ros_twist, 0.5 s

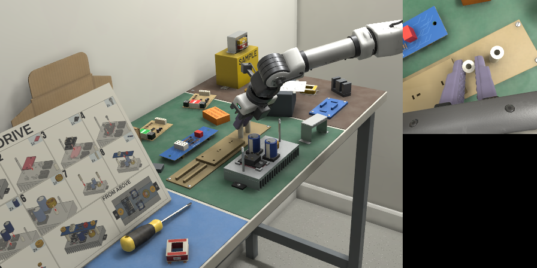R 799 140 49, 56 9 -82, 15 -99 0, 15. Base. Camera -306 831 697, 79 -41 -46, -49 -87 -7

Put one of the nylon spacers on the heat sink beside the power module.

twist: {linear: {x: 0.000, y: 0.000, z: 0.030}, angular: {x: 0.00, y: 0.00, z: 0.00}}
gripper: {position: 0.009}
cmd_vel: {linear: {x: 0.000, y: 0.000}, angular: {z: 0.000}}
